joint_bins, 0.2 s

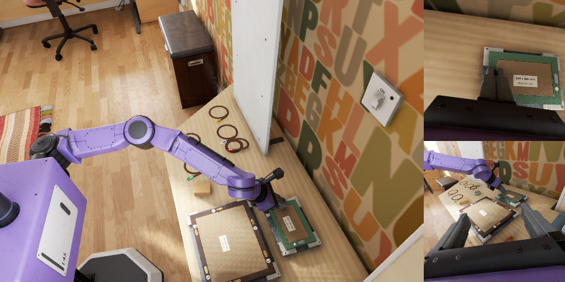R joints 147 99 36 117 137 48 -83, 501 -268 200, 51 84 -20, 86 -50 6, 94. L joints 99 5 61 51 66 57 44, 760 67 43, 64 3 -77, 5 -100 0, 5. Torso joints 551. Camera 541 -393 931, 2 66 -75, 99 -13 -8

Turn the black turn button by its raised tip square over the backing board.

128 128 128 128 128 128 128 255 124 110 122 106 124 146 145 17 128
